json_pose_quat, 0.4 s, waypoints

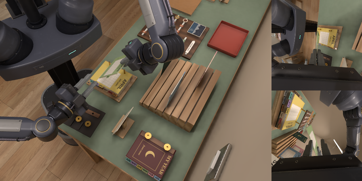R 388 51 986, -39 92 -5, -57 -20 80, 25. L 419 179 1032, -60 -27 -75, 69 31 -66, 2. Base. Camera 827 -42 1654, -41 26 -87, 56 83 -1
{"right": {"position": [0.388, 0.051, 0.986], "rotation": [0.085, -0.363, 0.628, 0.683], "gripper": 0.025}, "left": {"position": [0.419, 0.179, 1.032], "rotation": [0.193, -0.510, -0.785, 0.295], "gripper": 0.002}, "base": [0.000, 0.000, 0.000]}

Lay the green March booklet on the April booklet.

{"right": {"position": [0.393, 0.045, 1.010], "rotation": [0.129, -0.402, 0.583, 0.694]}, "left": {"position": [0.411, 0.171, 1.033], "rotation": [0.209, -0.504, -0.775, 0.318], "gripper": 0.000}}
